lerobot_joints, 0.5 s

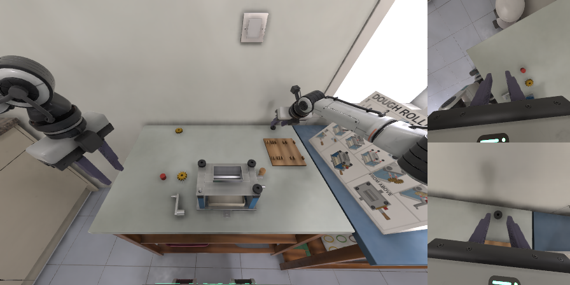R joints 76 37 -85 56 68 -49 25, 737 -335 62, 57 0 -82, 0 -100 0, 43. L joints 102 68 -93 123 -82 94 -53, 368 288 176, 0 0 -100, 95 -31 1, 36. Torso joints 356. Base. Head 0 46. Camera 151 0 526, 70 0 -72, 0 -100 0
{"right_j1.pos": 76.4, "right_j2.pos": 37.1, "right_j3.pos": -84.8, "right_j4.pos": 56.0, "right_j5.pos": 68.2, "right_j6.pos": -48.8, "right_j7.pos": 25.5, "right_grip.pos": 34, "left_j1.pos": 102.4, "left_j2.pos": 68.4, "left_j3.pos": -92.9, "left_j4.pos": 123.3, "left_j5.pos": -81.7, "left_j6.pos": 94.4, "left_j7.pos": -53.1, "left_grip.pos": 28, "t1.pos": 355.9, "forward.pos": 0.0, "left.pos": 0.0, "turn_left.pos": 0.0, "pan.pos": 0.0, "tilt.pos": 45.9}

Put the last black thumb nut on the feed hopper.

{"right_j1.pos": 74.5, "right_j2.pos": 31.3, "right_j3.pos": -83.6, "right_j4.pos": 45.3, "right_j5.pos": 70.5, "right_j6.pos": -45.8, "right_j7.pos": 19.6, "right_grip.pos": 34, "left_j1.pos": 102.4, "left_j2.pos": 68.4, "left_j3.pos": -92.9, "left_j4.pos": 123.2, "left_j5.pos": -81.7, "left_j6.pos": 94.4, "left_j7.pos": -53.1, "left_grip.pos": 28, "t1.pos": 355.8, "forward.pos": 0.0, "left.pos": 0.0, "turn_left.pos": 0.0, "pan.pos": -0.2, "tilt.pos": 45.9}
